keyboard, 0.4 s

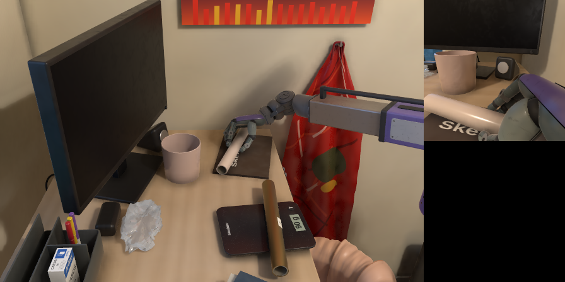R 74 668 1110, -37 73 -58, -93 -26 26, 31, tips 15 21 122, 21 67 123, 3 66 124, -12 66 120, -27 68 108. Camera 699, 0 51 86, 100 0 0

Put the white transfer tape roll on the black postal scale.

> r7 x18 thumb 2 20 -6 index 0 -7 -2 middle 1 -9 -2 little 0 -3 0
